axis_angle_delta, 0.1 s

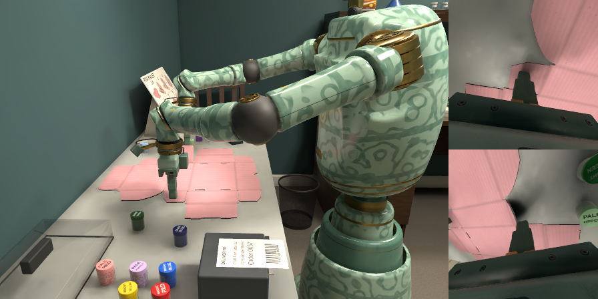R 579 -148 841, -2 31 -95, 4 -95 -31, 0. L 576 154 795, 0 1 -100, 5 -100 -1, 0. Base. Camera 396 953 1207, 5 -94 -33, -100 -4 -1

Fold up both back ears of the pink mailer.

right position: -0.1 2.6 0.2; rotation: 1.00 0.10 0.00 4.6
left position: -0.1 -0.1 -0.5; rotation: -0.60 0.73 -0.32 0.4
base: 0.0 0.0 0.0
